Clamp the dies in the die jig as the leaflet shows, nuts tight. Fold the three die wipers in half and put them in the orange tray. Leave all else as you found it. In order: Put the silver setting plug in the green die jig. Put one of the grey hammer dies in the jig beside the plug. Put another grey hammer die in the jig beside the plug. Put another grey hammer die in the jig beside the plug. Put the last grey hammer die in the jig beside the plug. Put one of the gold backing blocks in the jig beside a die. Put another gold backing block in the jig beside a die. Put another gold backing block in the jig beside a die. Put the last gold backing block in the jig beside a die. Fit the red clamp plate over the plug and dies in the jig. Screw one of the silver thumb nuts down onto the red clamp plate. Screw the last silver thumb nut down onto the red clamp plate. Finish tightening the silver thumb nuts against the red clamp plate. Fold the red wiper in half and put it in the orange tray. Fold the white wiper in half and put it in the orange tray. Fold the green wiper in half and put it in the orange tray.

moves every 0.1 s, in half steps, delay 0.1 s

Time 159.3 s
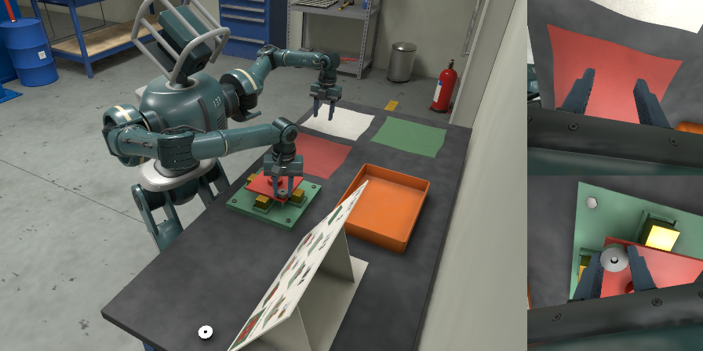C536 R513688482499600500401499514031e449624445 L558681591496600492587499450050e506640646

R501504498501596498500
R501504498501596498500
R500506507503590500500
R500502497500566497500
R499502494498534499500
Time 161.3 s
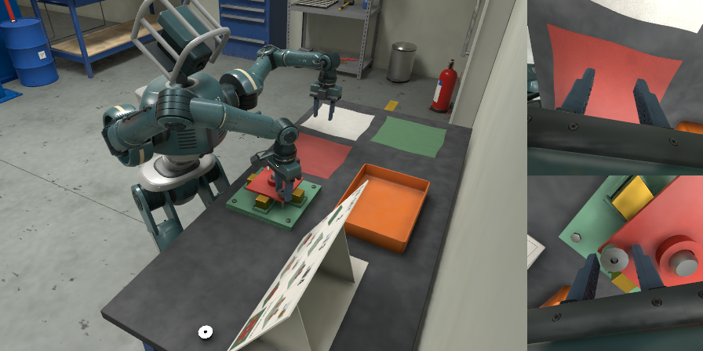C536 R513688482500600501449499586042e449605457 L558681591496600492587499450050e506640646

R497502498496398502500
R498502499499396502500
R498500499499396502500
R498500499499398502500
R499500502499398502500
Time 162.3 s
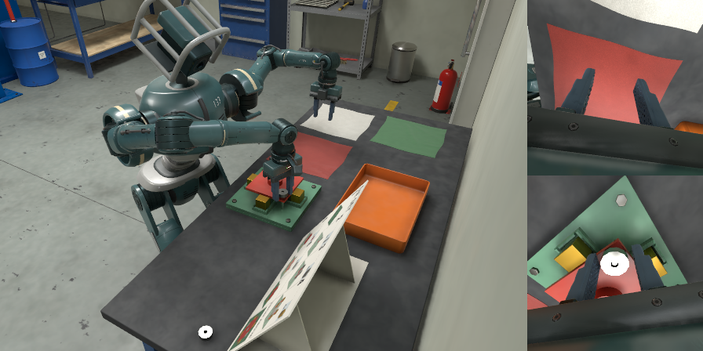C536 R513688481500600499426500433042e448616448 L558681591496600492587499450050e506640646

R498502499499398502500
R498500499499404502500
R499500502499438502500
hold
hold
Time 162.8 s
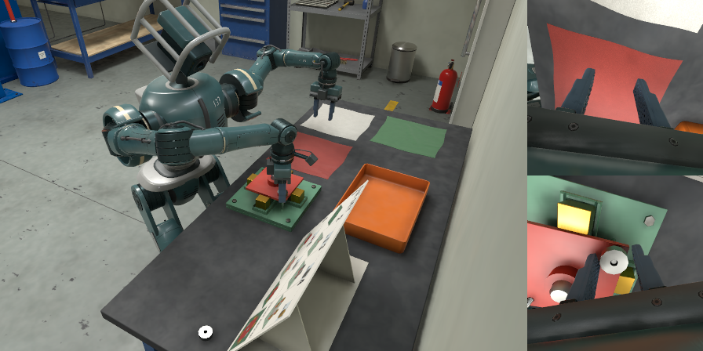C536 R512688481501600499498499400042e448621445 L558681591496600492587499450050e506640646

hold
R500500500502500501497
hold
R500500500500500500497
hold
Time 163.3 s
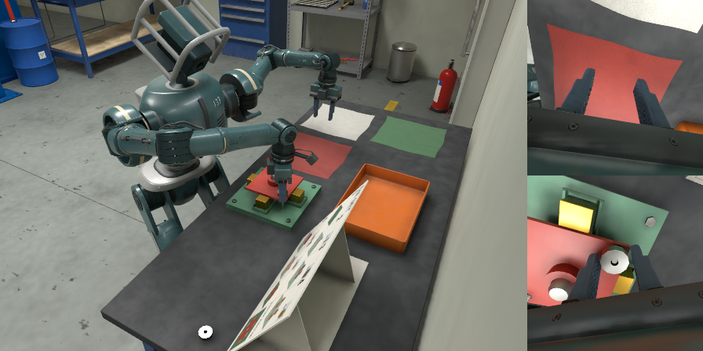C536 R512688481500600499500499400036e448621445 L558681591496600492587499450050e506640646

R500500500500500500497
hold
R500500500500500500497
hold
R500500500500500500497
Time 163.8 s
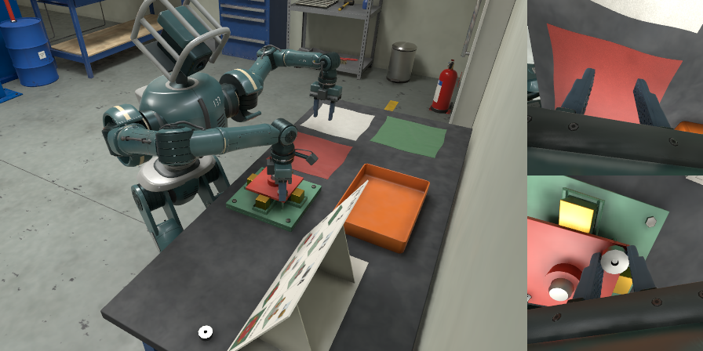C536 R512688481500600499500499400030e448621445 L558681591496600492587499450050e506640646

hold
R500500500500500500497
R500500500500500500497
R500500500500500500497
hold
R500500500500500500497
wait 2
R500500500500508500500
R500500500500520500500
R500500500500528500500
R500500500500532500500
R501500498500532500500
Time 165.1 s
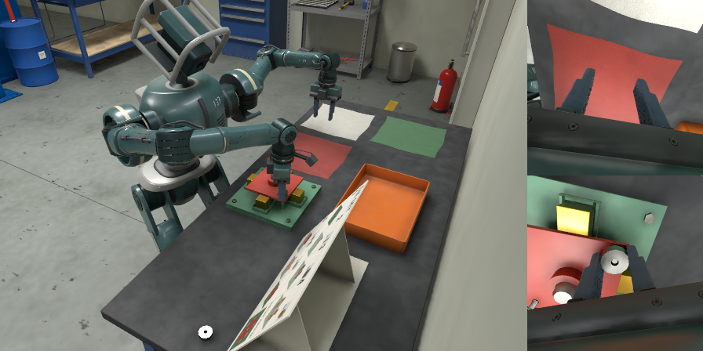C536 R512688482500600499485499401030e448620446 L558681591496600492587499450050e506640646

R500500497500532500500
R500500497500532497500
R500500497500532497500
R500500500500532500500
R500500500500532500497
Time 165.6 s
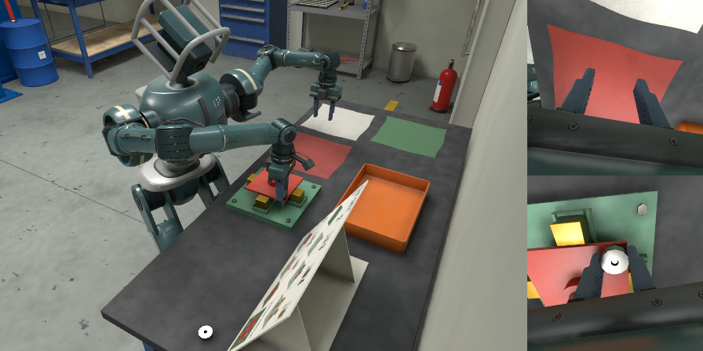C536 R512688482500600499457499410030e448619446 L558681591496600492587499450050e506640646

R500500500500532500500
R498500499500532500497
R498500499500532500500
R500500500500532500497
R500500500500530500500
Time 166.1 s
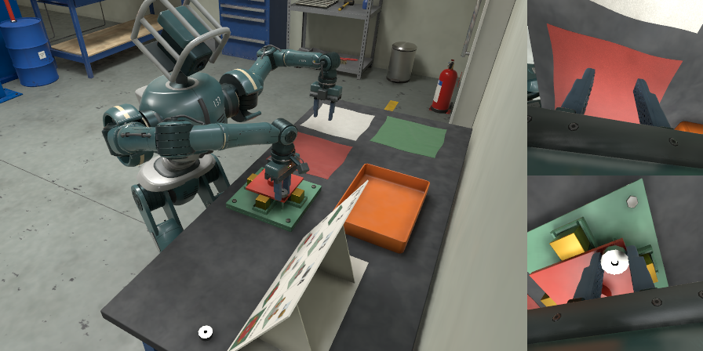C536 R512688482500600499433499426030e448617447 L558681591496600492587499450050e506640646

R500500500500530500500
R500500500500532500500
R500500500500532497500
R500500500500524497500
R500500500500512500500
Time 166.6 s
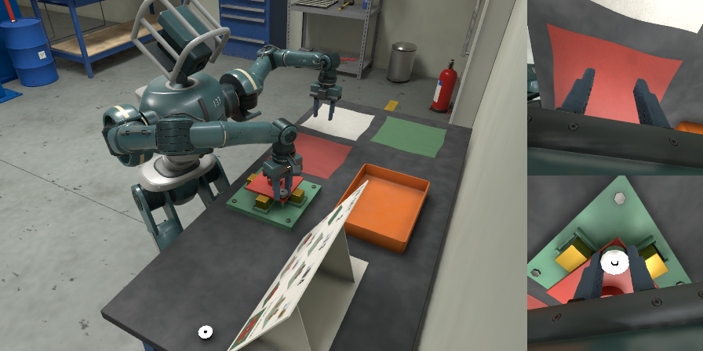C536 R513688482500600499415500448030e448616448 L558681591496600492587499450050e506640646

R500500500500504500497
R500500500500500500500
R500500500500500500497
hold
R500500500500500500497
hold
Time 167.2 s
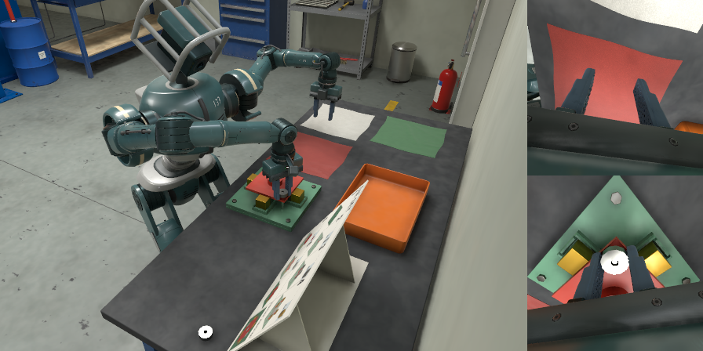C536 R513688482500600499413500450030e448616448 L558681591496600492587499450050e506640646

hold
R500500500500518500500
R500500500500550500500
R500500500501572498500
R501500498501580498497
R501500498501582498500
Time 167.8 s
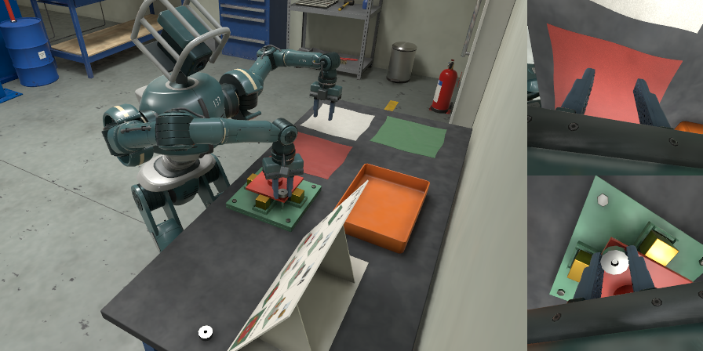C536 R513688482500600499401500486030e448614449 L558681591496600492587499450050e506640646

R501500498501582498497
R501500498501582498497
R501500498498584499497
R501500498498582499497
R502500501500572497497
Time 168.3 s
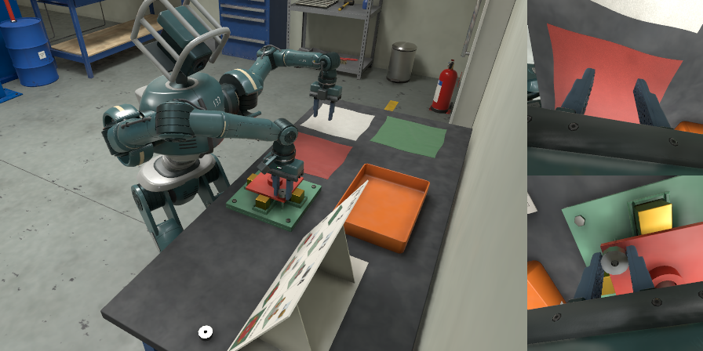C536 R513688482500600499418500557029e448609453 L558681591496600492587499450050e506640646

R502500501501554498500
R500498500501540498500
R500498500498534499497
R501498498498520499500
hold
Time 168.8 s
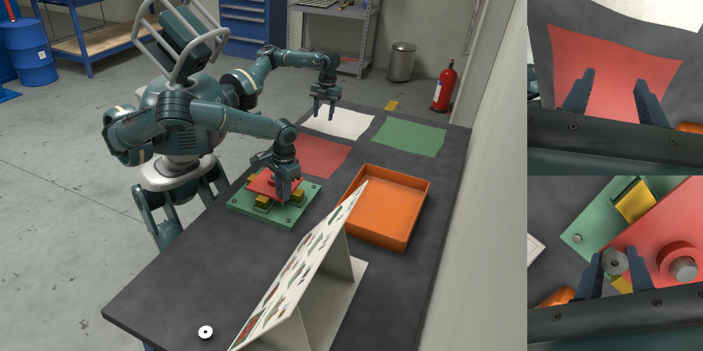C536 R513688482500600499450501587029e449603459 L558681591496600492587499450050e506640646

hold
hold
R500500500500500500517
hold
hold
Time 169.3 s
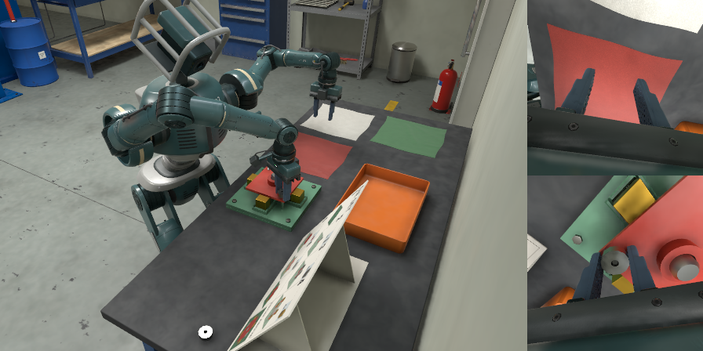C536 R513688482500600499450501587040e449603459 L558681591496600492587499450050e506640646

hold
hold
hold
R500500500500488500500
R500500500499446502500
R499502502499402502500
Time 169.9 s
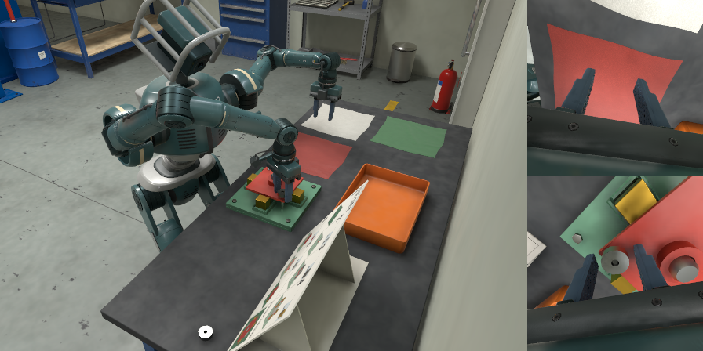C536 R513688482500600499444501583046e449603459 L558681591496600492587499450050e506640646

R498502499500380503500
R498500499499378504500
R501500498498378503500
R501500498499376502500
R500502500499376502500
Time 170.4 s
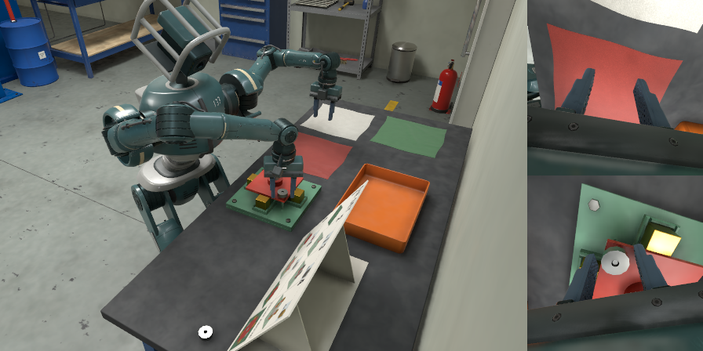C536 R513688482500600498401500490046e449611452 L558681591496600492587499450050e506640646

R500502500499376502500
R499500502499376502500
R499500502499376504500
R499500502499378504500
R500500500501526498500
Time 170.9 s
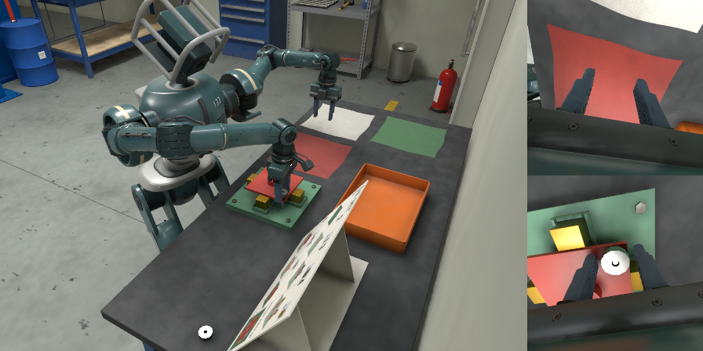C536 R513688482500600499477499403046e449620446 L558681591496600492587499450050e506640646

hold
hold
hold
hold
R500500500500502500524
R500500500500506500500
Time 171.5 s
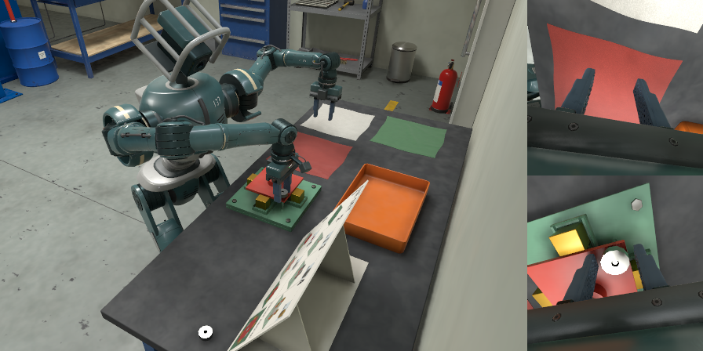C536 R513688482501600499446500416046e448618447 L558681591496600492587499450050e506640646

R500500500500508500500
R500500500500508500500
R500500500500508500500
R500500500498510499500
R500500500498510499500
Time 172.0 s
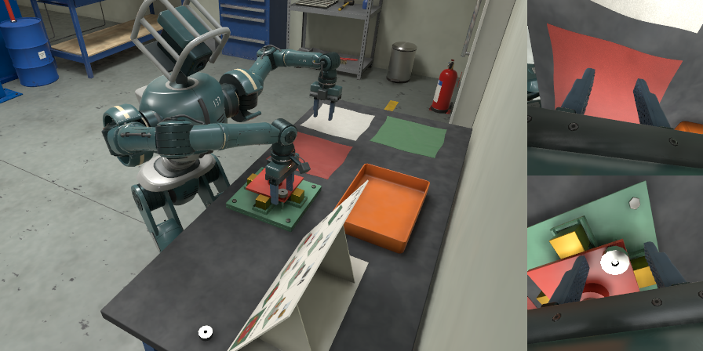C536 R513688482500600499441499419070e448618447 L558681591496600492587499450050e506640646

R500500500500508500500
R501500498502508501500
hold
hold
hold
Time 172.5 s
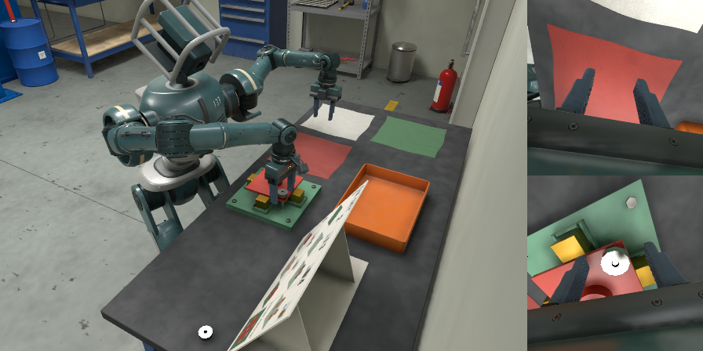C536 R513688482500600499435499424070e448617447 L558681591496600492587499450050e506640646

R500500500
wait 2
R500500500500480500500
R500500500499436502500
R500500500499402502500
R499500502499390502500
R499500502500388503500
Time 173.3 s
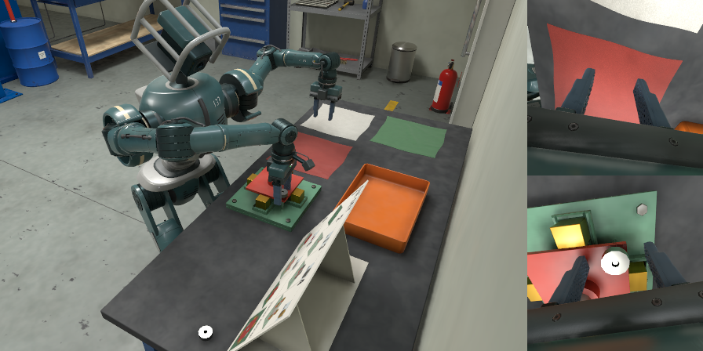C536 R513688481500600499479499402070e448621445 L558681591496600492587499450050e506640646

R499502502500386503500
R503500500499406502500
R500500500499450502500
hold
hold
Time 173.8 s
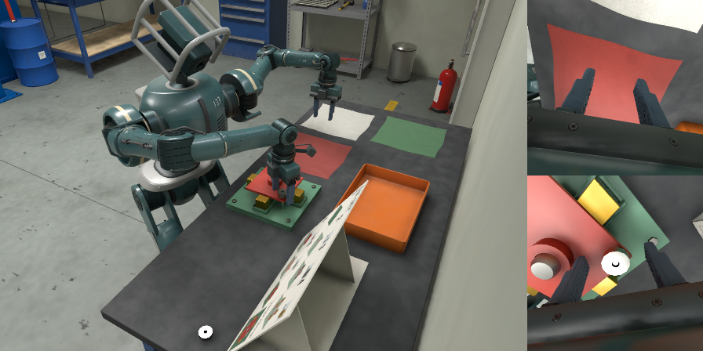C536 R513688482500600499550499414070e449625444 L558681591496600492587499450050e506640646

hold
hold
R500500500500500500497
hold
R500500500500500500497
hold
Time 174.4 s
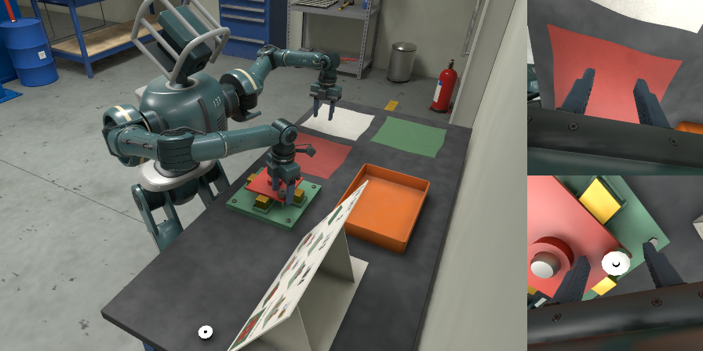C536 R513688482500600499550499413065e449625444 L558681591496600492587499450050e506640646

R500500500500500500497
hold
R500500500500500500497
hold
R500500500500500500497
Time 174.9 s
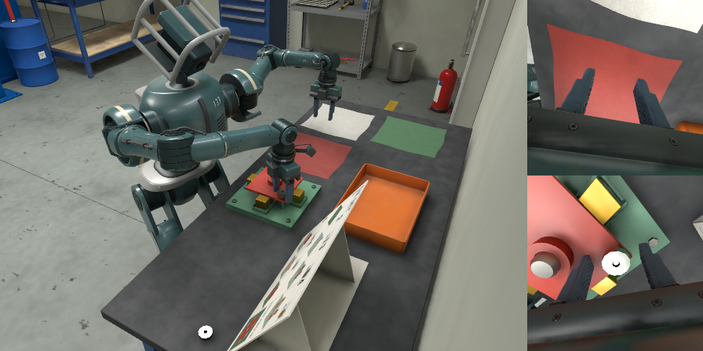C536 R513688482500600499550499413058e449625444 L558681591496600492587499450050e506640646

hold
R500500500500500500497
hold
R500500500500500500497
hold
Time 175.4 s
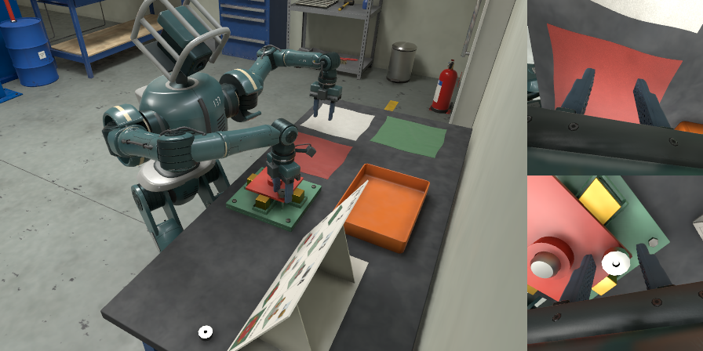C536 R513688482500600499550499413050e449625444 L558681591496600492587499450050e506640646

R500500500500500500497
hold
R500500500500500500497
hold
R500500500500500500497
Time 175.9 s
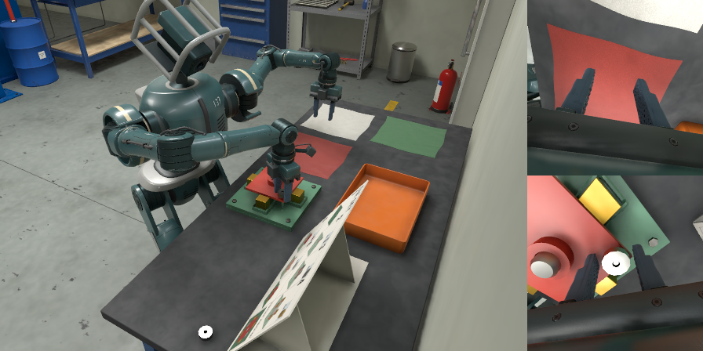C536 R513688482500600499550499413043e449625444 L558681591496600492587499450050e506640646

hold
R500500500500500500497
hold
R500500500500500500497
hold
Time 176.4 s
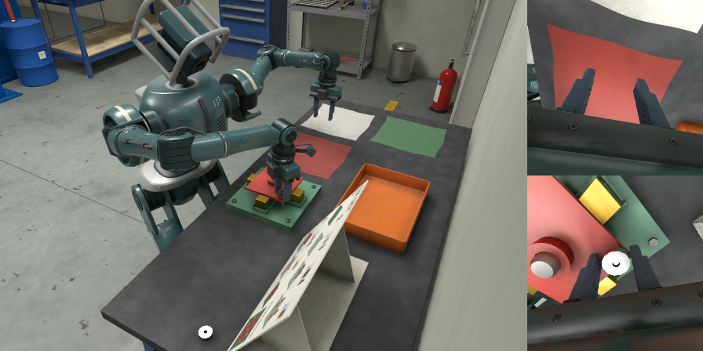C536 R513688482500600499550499413037e449625444 L558681591496600492587499450050e506640646

R500500500500500500497
hold
R500500500500500500497
hold
R499500502500500500497
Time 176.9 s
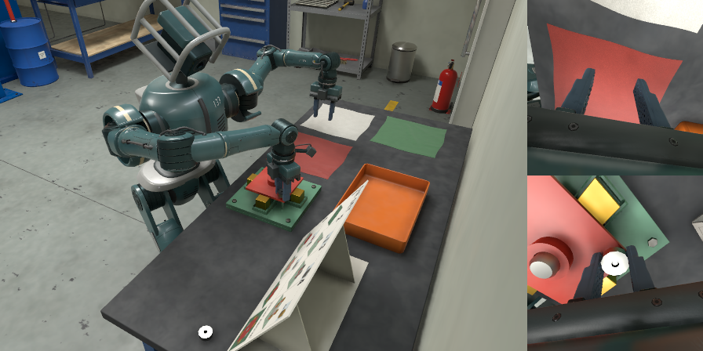C536 R513688481500600499550499413030e449625444 L558681591496600492587499450050e506640646

hold
R499500502500500500497
R499500502500500500497
hold
R500500500500500500497
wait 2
R500500500500516500500
R500500500501546498500
R499500502501570498500
R499500502500580497500
R499500502500582497500
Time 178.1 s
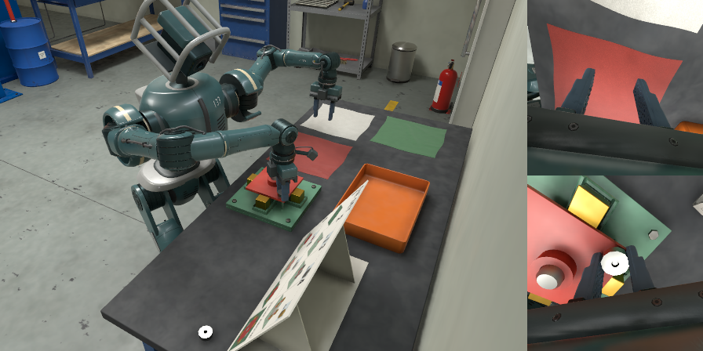C536 R513688481500600500523500403029e449624444 L558681591496600492587499450050e506640646

R500500500501582498500
R500500500501582498500
R500500500501582498500
R500500500501582498500
R500500500501582498500
